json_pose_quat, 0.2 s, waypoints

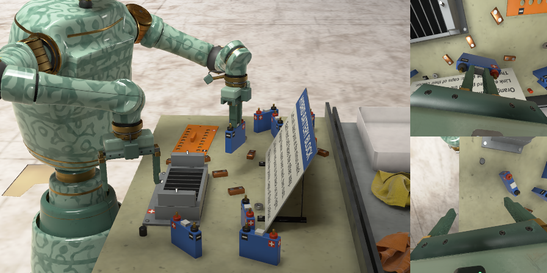R 461 -334 208, -1 1 -100, 72 70 0, 110. L 472 207 171, 0 0 -100, -1 100 0, 19. Base. Camera 1272 -1441 875, -45 81 -38, 88 48 -2
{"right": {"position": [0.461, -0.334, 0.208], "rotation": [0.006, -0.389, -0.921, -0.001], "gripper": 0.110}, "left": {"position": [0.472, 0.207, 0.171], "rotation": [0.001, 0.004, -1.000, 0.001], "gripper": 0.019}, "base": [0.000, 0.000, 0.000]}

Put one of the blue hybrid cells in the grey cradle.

{"right": {"rotation": [0.005, -0.389, -0.921, -0.002]}, "left": {"position": [0.450, 0.175, 0.194], "rotation": [0.001, -0.127, -0.992, 0.005], "gripper": 0.000}}
